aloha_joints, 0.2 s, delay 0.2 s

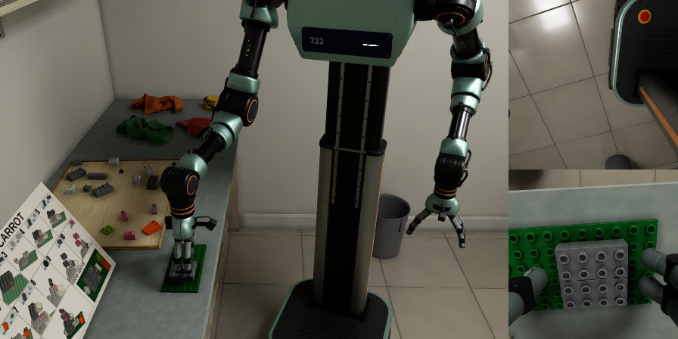R joints 17 7 64 7 -80 -23, 500 -294 854, 2 1 -100, 94 33 2, 71, tips 0 -44 145, 12 44 147, -12 43 146. L joints -52 13 102 11 -50 93, 66 301 787, 0 0 -100, 0 -100 0, 126, tips 0 75 145, 12 -74 147, -12 -74 147. Torso joints 915. Base. Camera 1361 258 1681, -81 -34 -49, -38 93 -2
[-0.901, 0.226, 1.777, 0.185, -0.875, 1.627, 1.00, 0.000, 0.075, 0.145, 0.012, -0.074, 0.147, -0.012, -0.074, 0.147, 0.289, 0.121, 1.121, 0.126, -1.397, -0.394, 0.56, 0.000, -0.044, 0.145, 0.012, 0.044, 0.147, -0.012, 0.043, 0.146, 0.915, 0.000, 0.000, 0.000]

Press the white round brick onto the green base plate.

[-0.901, 0.226, 1.776, 0.185, -0.875, 1.626, 1.00, 0.000, 0.075, 0.145, 0.012, -0.074, 0.147, -0.012, -0.074, 0.147, 0.118, 0.281, 1.365, 0.283, -1.482, -0.130, 0.33, 0.000, -0.023, 0.143, 0.012, 0.027, 0.145, -0.012, 0.025, 0.145, 0.915, 0.000, 0.000, 0.000]
